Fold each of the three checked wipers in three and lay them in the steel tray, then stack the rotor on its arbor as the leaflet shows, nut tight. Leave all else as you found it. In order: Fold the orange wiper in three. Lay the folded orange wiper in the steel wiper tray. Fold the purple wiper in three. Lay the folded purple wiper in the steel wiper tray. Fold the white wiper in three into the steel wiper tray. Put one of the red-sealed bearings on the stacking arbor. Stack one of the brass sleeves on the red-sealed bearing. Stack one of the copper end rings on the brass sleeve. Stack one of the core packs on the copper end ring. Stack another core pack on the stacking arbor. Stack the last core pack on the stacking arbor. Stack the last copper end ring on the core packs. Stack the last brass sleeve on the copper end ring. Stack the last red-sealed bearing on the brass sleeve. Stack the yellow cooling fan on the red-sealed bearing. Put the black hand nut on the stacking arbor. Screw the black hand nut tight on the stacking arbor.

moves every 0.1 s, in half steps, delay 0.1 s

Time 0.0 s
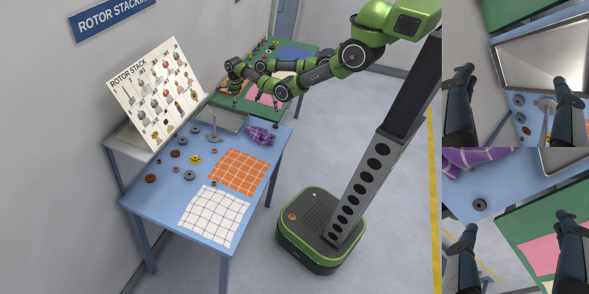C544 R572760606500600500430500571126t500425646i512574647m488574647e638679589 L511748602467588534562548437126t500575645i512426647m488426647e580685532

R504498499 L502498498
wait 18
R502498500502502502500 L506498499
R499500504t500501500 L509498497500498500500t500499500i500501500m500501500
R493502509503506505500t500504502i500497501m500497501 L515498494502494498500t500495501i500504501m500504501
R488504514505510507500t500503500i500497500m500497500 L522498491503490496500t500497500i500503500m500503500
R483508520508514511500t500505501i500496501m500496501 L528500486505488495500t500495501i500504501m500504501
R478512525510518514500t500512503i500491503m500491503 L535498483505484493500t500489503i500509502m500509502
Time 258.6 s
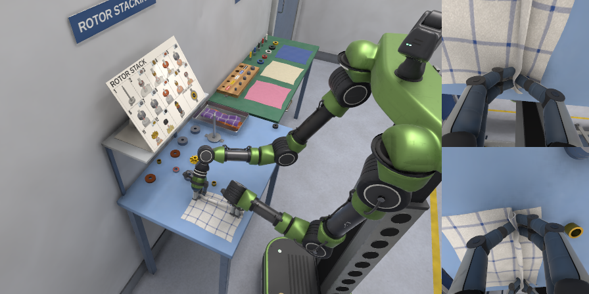C544 R480785453501600502543497590000t500494642i512508644m488508644e573726472 L524785432498600498543503590000t500507642i512492644m488492644e591736374

hold
hold
L504508499
hold
hold
L502506498
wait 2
R502502498500500502500 L502502498
R502496498 L502496498502500500500
R502484498499500506500 L503484496506500503500
R503470496499500508500 L503470496509500506500
R503452494496500512500 L503452494508500511500
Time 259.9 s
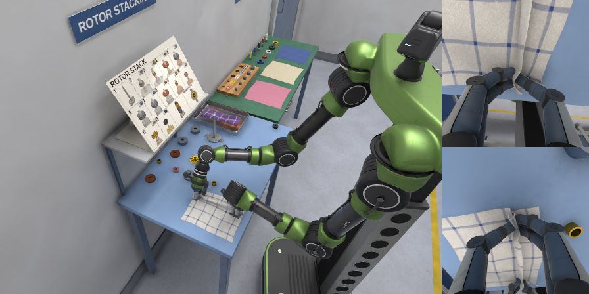C544 R480784453500600502543498590000t500494642i512508644m488508645e574727472 L523784432498600499543502590000t500507642i512492644m488493644e592736373

R503440492496500514500i500486494 L501440492505498517500
R502434490496500515500t500518490 L502434490503498523500
R500432490496500515500 L500434488502498525500
R500432490496498515500i500486493 L500432488502498527500
R500432490496498515500 L502432490500498526500
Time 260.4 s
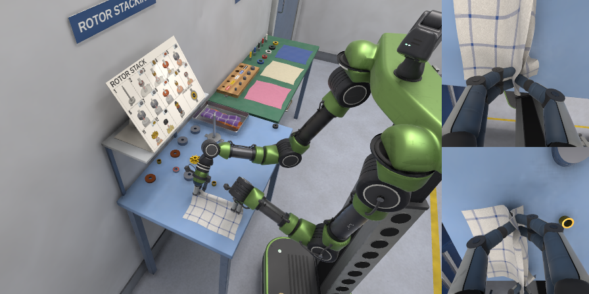C544 R480773451491600499543504590000t500494642i512507644m488508645e578729472 L523773430486599502542504591000t500507642i512492644m488493644e596737371

R501432492496498514500 L503430494500498524500
R503430494496500512500 L505430497499498520500
R502430498496500510500 L505430497499498516500
R504430501498500510500 L504430499500498514500
R504430501499498508500 L504430501500498512500
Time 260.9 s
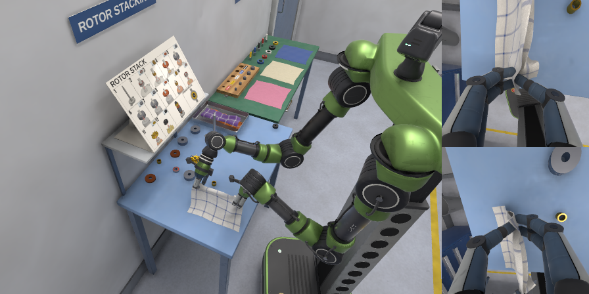C544 R479759450482598496541511590000t500494642i512507644m488508645e580730472 L523759429471596502540510591000t500506641i512492644m488493644e600737369

R504430501499498508500 L506430501500498510500
R504430503499498508500 L506430503500498510500
R505430505499500508500 L508430503500500510500
R507430505499500508500 L507432505500500510500
R507432507499500508500 L509432506500498510500
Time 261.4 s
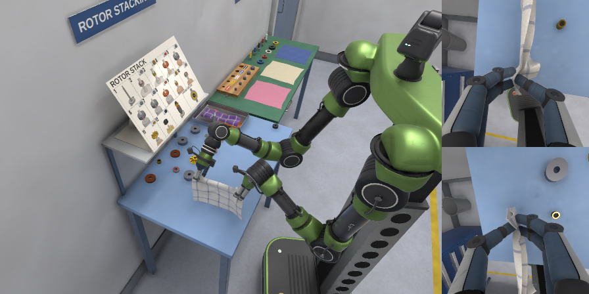C544 R480745450476597495540514591000t500494642i512507644m488508645e579729472 L523745429463593502538513592000t500506641i512493644m488493644e598737371

R507438507 L509438506501498508500
R505448509499500506500 L509448506499498508500
R505460507 L507462505
R503474505 L506474503499500504500
R502484502502500502500 L504484501
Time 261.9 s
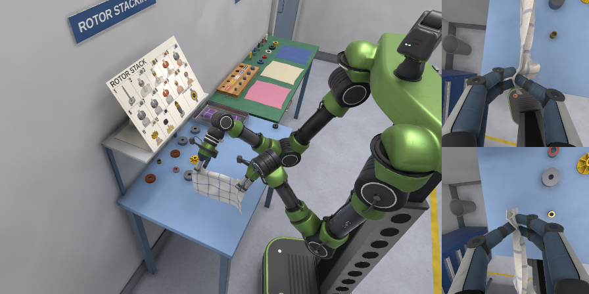C544 R481734451472596494539517591000t500494642i512507644m488508645e577728473 L524734431458591502536515592000t500506641i512493644m488493644e594736374

R502492502
hold
R502498502500500500500
R500500500
R500500500
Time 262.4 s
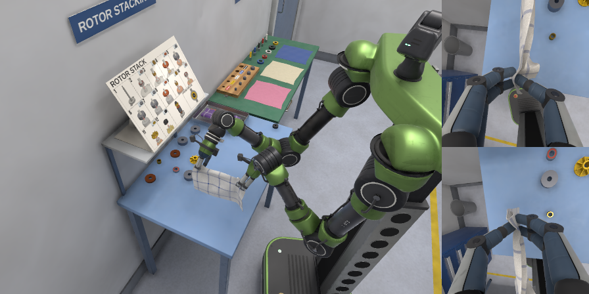C544 R481732452471596495539517591000t500494642i512507644m488508645e577728473 L524732431457590502536516592000t500506641i512493644m488493644e593736375

hold
hold
hold
hold
hold
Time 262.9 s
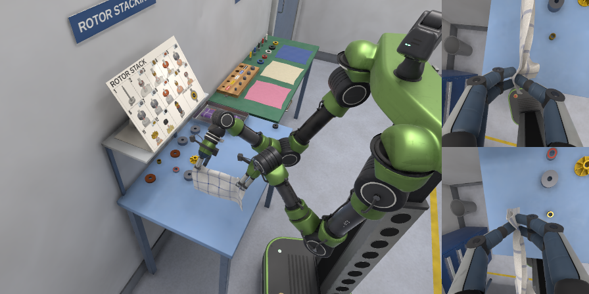C544 R481732452471596494539517591000t500494642i512507644m488508645e577728473 L524732431457590502536516592000t500506641i512493644m488493644e593736375

R502500500 L500500502
R504500499 L497500504
hold
L498498502i500514494
L500498500
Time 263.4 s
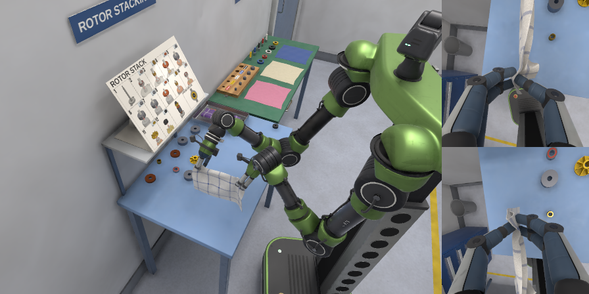C544 R481732451471596495539517591000t500494642i512507644m488508645e577728473 L524732431457590502536516592000t500506641i512493644m488493644e593736375

hold
Rm500485493
hold
hold
hold
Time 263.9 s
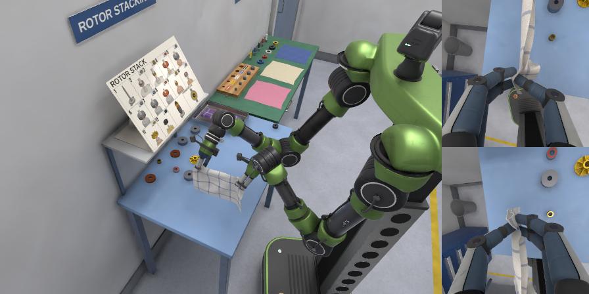C544 R481732451471596495539517591000t500494642i512507644m488507644e577728473 L523732431457590502536516592000t500506641i512494644m488493644e593736375

hold
hold
hold
hold
hold
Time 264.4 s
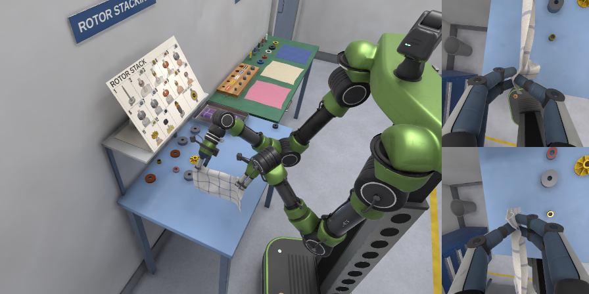C544 R481732451471596495539517591000t500494642i512507644m488507644e577728473 L523732431457590502536516592000t500506641i512494644m488493644e593736375

L500498500
L498498502
hold
L498500502
L500500500
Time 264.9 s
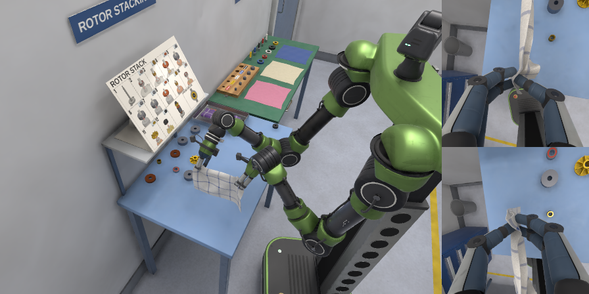C544 R481732451471596495539517591000t500495642i512507644m488507644e577728473 L523732432457590502536516592000t500506641i512494644m488493644e592736376

hold
hold
hold
hold
hold
B498495500
